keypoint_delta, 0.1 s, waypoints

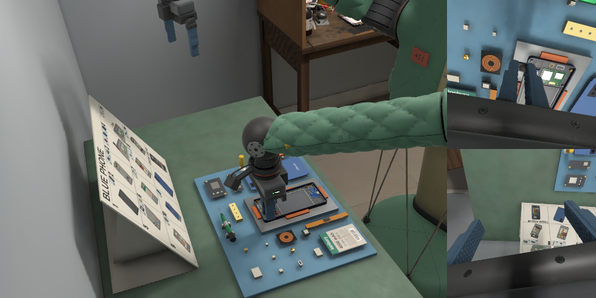R -154 486 1115, 0 100 0, 55 0 -84, 110. L 26 762 769, 1 100 0, -30 0 95, 11. Camera 829, -6 60 80, 99 10 0

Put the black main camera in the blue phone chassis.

R501500499499499501499499501 L496510528503500490496500510
